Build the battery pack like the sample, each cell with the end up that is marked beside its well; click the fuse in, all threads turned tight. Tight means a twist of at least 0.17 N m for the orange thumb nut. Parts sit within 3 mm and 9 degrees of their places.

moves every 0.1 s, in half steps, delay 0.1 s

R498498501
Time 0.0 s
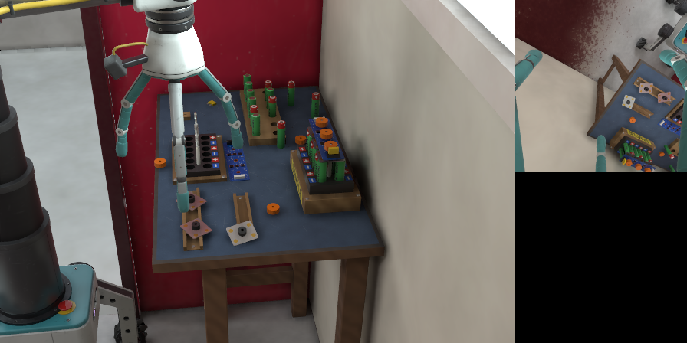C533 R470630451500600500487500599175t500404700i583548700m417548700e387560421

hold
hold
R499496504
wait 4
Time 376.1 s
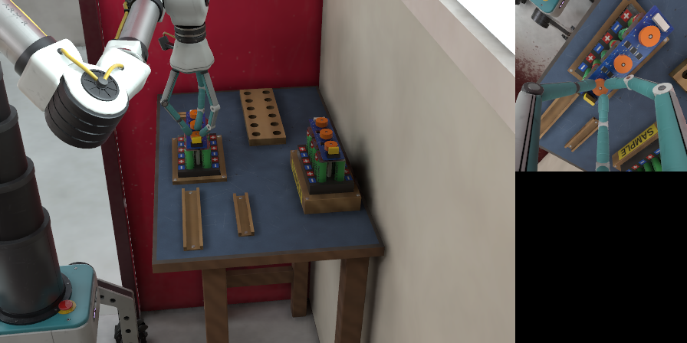C533 R465677558500600500590500544026t500480699i517508699m485511699e435615473

R498498499500426500500t500499500i501502500m498500500
R498498501500462500500m501500500
R498502501
R498506501
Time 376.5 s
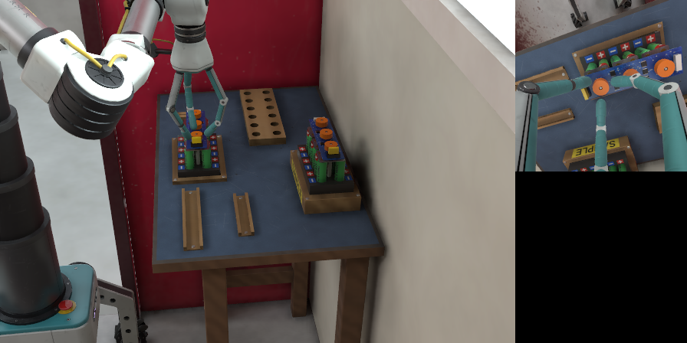C533 R465677558500600500565500576032t500477700i519511699m480511699e436612472

R498506501
hold
hold
hold
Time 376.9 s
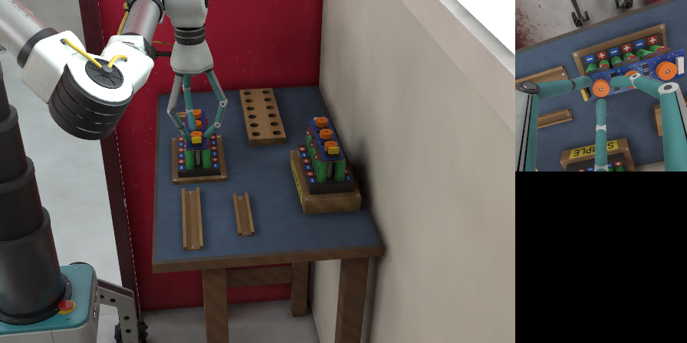C533 R465678558500600500565500576032t500477700i519511699m481511700e436613472

Rt500505500i496497500m504497500
hold
Rt500505500i496497500m504498500
Rt500505500i496498500m505498500
Rt500501500i496498500m501500500
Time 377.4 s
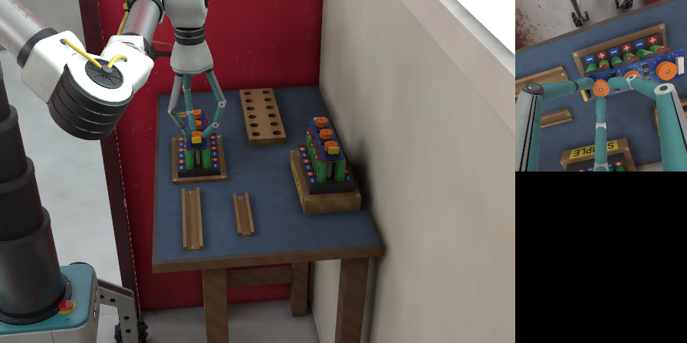C533 R465678558500600500565500576021t500483700i514508700m485509700e436613472

Rt500507498i491495497m509495497
Rt500515494i482490492m519489492
Rt500518493i479488490m523487490
R499498502t500514495i483491493m519489492
Rt500512496
Rt500513495i483491493m520488491
Rt500516494i480489491m523487490
R499498502500502500500t500518493i478488490m525486489
R499498502500508500500t500519493i476488489m526485488
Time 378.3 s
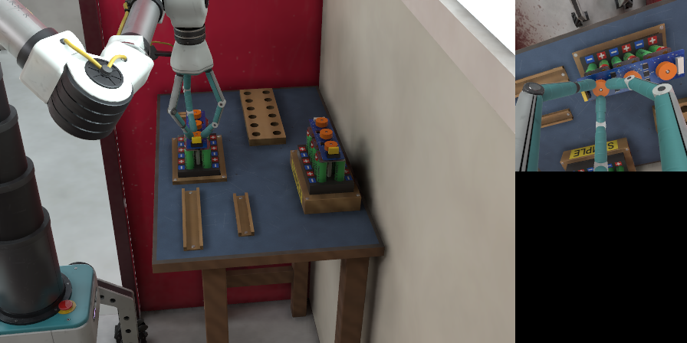C533 R465678558500600500565500576016t500486698i512506698m486508699e436613472

R499500502500516500500t500516495i478489491m524486489
R498504501500524500500i480490492m520489492
R498504501500528500500t500515495i478490491m521488491
R496504501500532500500t500516494i477489490m521488490
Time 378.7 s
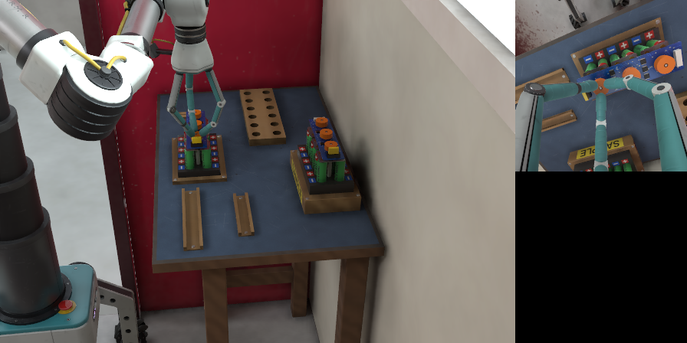C533 R465677558500600500574500567012t500488697i513504698m490506698e436614472

R495504503500532500500
R495504503500534500500
R495504503500530500500
R495504503500524500500
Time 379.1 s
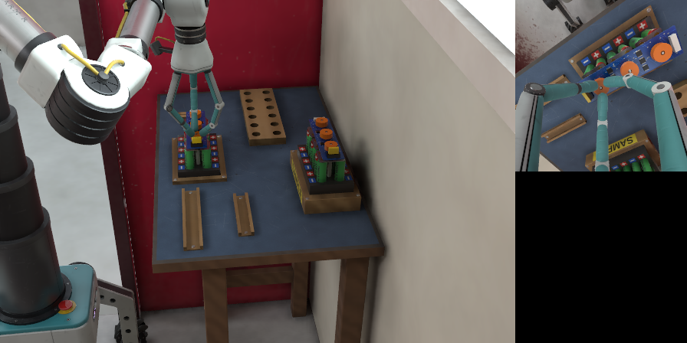C533 R465677558500600500585500552012t500488697i514502698m491508698e434615473

R495504503498516499500
R495504503498512499500
R495504503500512500500
R495504503500512500500
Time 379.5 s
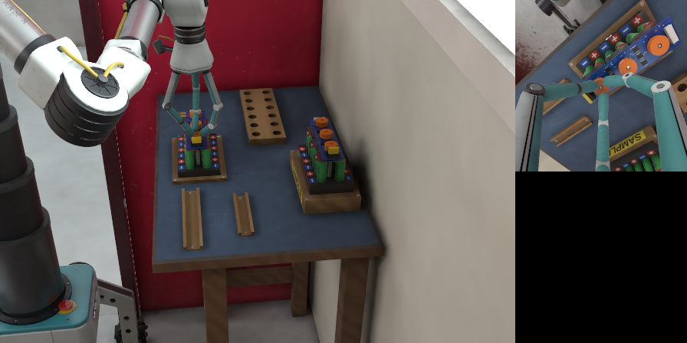C533 R465677558501600500589500545013t500489697i515501698m492509698e434616473

R495504503500512500500
R497504503499512502500
R496504505499512502500
R496504505500512500500
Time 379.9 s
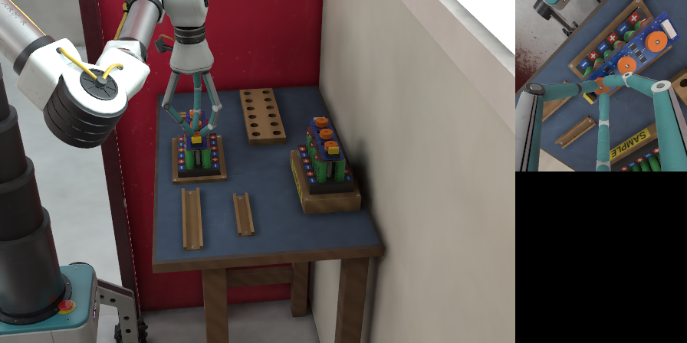C533 R465677558500600500592500539013t500489697i515501698m493510698e434617473

R495504505500512500500
R495504505500512500500
R499498502500498500500
hold
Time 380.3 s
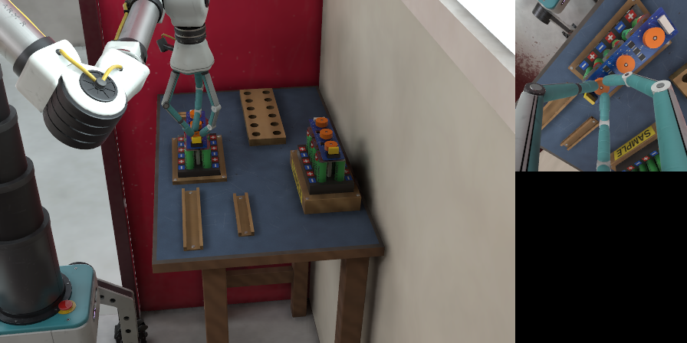C533 R465677558500600500594500535013t500489697i515500698m493510698e433617473

hold
hold
hold
R497496503500494500500t500515495i475492490
R497496503500480500500t500510497i481495493m512487493
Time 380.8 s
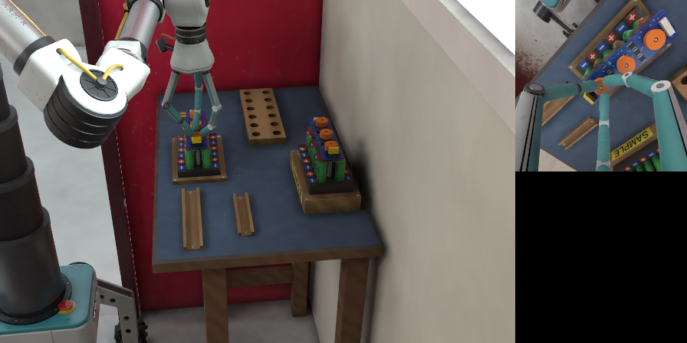C533 R465677558500600500593500538013t500488697i515501698m493510698e434617473

R497494503499442498500t500499500i494502498m500494498
R495494503499412498500t500491502i504508501m490501501
R496496501498422499500t500489503i506510502m489503502
R496498501500456500500i507508502
